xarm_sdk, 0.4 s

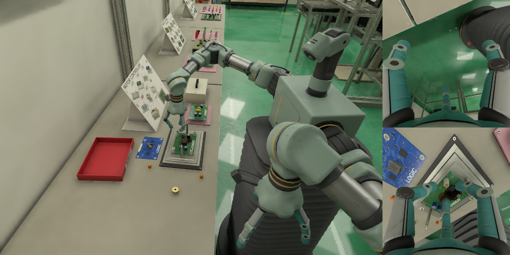R 493 -269 96, 0 0 -100, -100 -2 0, 43, tips 0 -29 146, 25 15 146, -25 15 146. L 299 397 311, 0 0 -100, 0 -100 0, 142, tips 0 82 147, 71 -41 147, -71 -41 147. Base. Camera 504 694 823, -7 -79 -61, -100 7 1
right.set_servo_cartesian([492.8, -269.0, 95.5, 179.9, 0.2, -89.1])
right.set_gripper_position(255)
right.move_thumb(0.0, -29.5, 146.3)
right.move_index(25.0, 14.9, 146.1)
right.move_middle(-25.4, 14.9, 146.2)
left.set_servo_cartesian([299.1, 396.5, 310.9, 179.9, 0.1, 0.0])
left.set_gripper_position(850)
left.move_thumb(0.0, 82.0, 146.6)
left.move_index(71.1, -41.0, 146.5)
left.move_middle(-71.1, -41.1, 146.5)
base.move(0.0, 0.0, 0.0)

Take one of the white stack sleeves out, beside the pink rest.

right.set_servo_cartesian([492.6, -269.1, 71.7, 180.1, 0.2, -89.0])
right.set_gripper_position(200)
right.move_thumb(0.0, -23.5, 146.3)
right.move_index(21.1, 12.3, 146.1)
right.move_middle(-21.2, 12.2, 146.2)
left.set_servo_cartesian([298.8, 396.6, 310.9, 179.9, 0.2, 0.0])
